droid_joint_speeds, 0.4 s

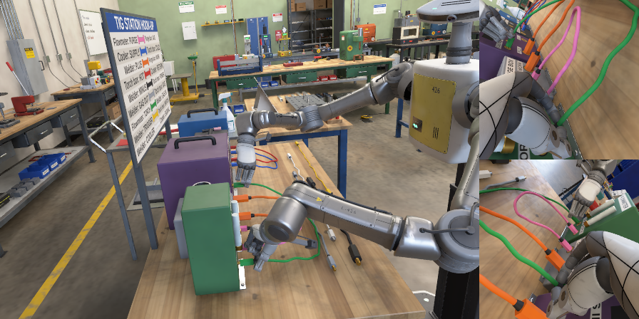R joints 56 35 -42 89 77 -69 -44, 723 -77 129, 25 0 -97, 0 100 0, 0, tips 18 39 121, 19 61 121, 7 47 76, -11 44 68. L joints 39 46 -30 89 80 -64 -69, 724 267 57, 41 0 -91, -1 100 0, 0, tips 18 -41 121, 19 -62 122, 7 -47 76, -11 -44 68. Torso joints 798. Base. Camera 749 1017 650, -1 -93 -36, -99 5 -9

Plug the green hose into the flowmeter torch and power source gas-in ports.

[-0.02, 0.01, 0.00, 0.04, -0.02, 0.01, 0.03, 1.00, 0.000, -0.002, 0.002, -0.002, 0.001, 0.004, 0.000, 0.000, -0.011, 0.000, 0.001, -0.008, 0.01, 0.00, -0.01, 0.01, 0.00, -0.02, 0.01, 1.00, 0.001, -0.016, -0.007, 0.002, 0.013, -0.005, 0.000, 0.000, -0.011, 0.000, -0.002, -0.011, 0.000, 0.000, 0.000, 0.000]
